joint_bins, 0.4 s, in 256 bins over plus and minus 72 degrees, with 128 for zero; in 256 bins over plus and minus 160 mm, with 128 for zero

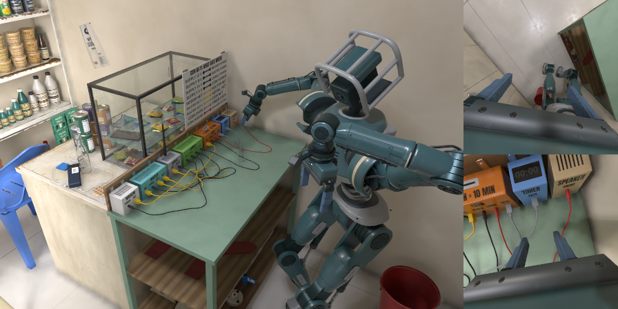R joints 82 125 -102 95 84 -47 19, 186 -720 896, 30 -31 -91, -71 -70 1, 50. L joints -6 124 36 120 -47 95 -136, 307 281 1174, 0 0 -100, 0 -100 0, 110. Torso joints 389. Base. Camera 750 984 1800, -24 -81 -53, -96 27 2

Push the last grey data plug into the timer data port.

125 141 132 142 126 127 130 115 128 128 128 128 128 128 128 255 128 128 128 128
